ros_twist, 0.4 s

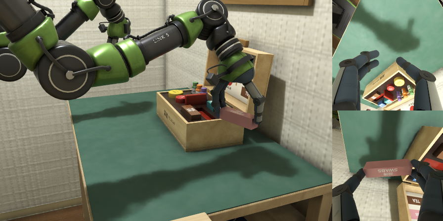R 672 -191 136, 18 5 -98, -35 94 -2, 94, tips 0 -56 146, 12 56 147, -12 56 147. L 476 260 191, 0 0 -100, 82 58 0, 36, tips 0 27 145, 12 -26 146, -12 -26 146. Base. Camera 268 -795 397, 32 89 -34, 94 -34 0

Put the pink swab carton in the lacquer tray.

right_twist: {linear: {x: -0.017, y: 0.092, z: 0.012}, angular: {x: -0.01, y: -0.01, z: -0.29}}
right_gripper: {position: 0.079}
right_thumb: {thumb_x: 0.000, thumb_y: 0.000, thumb_z: 0.000}
right_index: {index_x: 0.000, index_y: 0.000, index_z: 0.000}
right_middle: {middle_x: 0.000, middle_y: 0.000, middle_z: 0.000}
left_twist: {linear: {x: 0.000, y: 0.000, z: 0.000}, angular: {x: 0.00, y: 0.00, z: 0.00}}
left_gripper: {position: 0.037}
left_thumb: {thumb_x: 0.000, thumb_y: 0.000, thumb_z: 0.000}
left_index: {index_x: 0.000, index_y: 0.000, index_z: 0.000}
left_middle: {middle_x: 0.000, middle_y: 0.000, middle_z: 0.000}
cmd_vel: {linear: {x: 0.000, y: 0.000}, angular: {z: 0.000}}
